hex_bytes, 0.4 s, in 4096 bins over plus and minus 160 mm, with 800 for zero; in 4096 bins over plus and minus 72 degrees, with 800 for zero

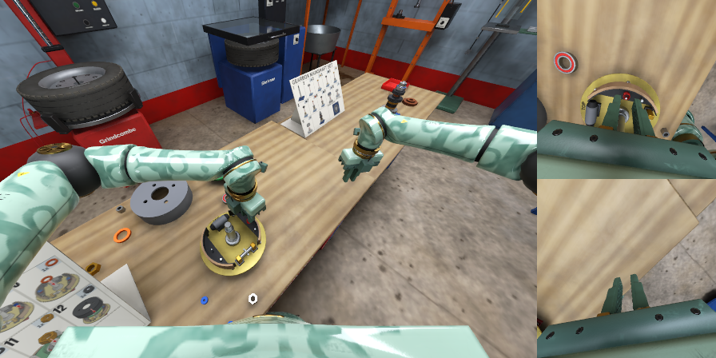R 282 475 405, 0 100 1, 99 0 16, 16. L -61 476 260, 0 100 1, 70 1 -71, 21. Base. Head 0 50. Camera 583, 0 77 64, 100 0 0

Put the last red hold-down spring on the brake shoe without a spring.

800800800800800800DB2800800800800800800CEE94569A7FB800800
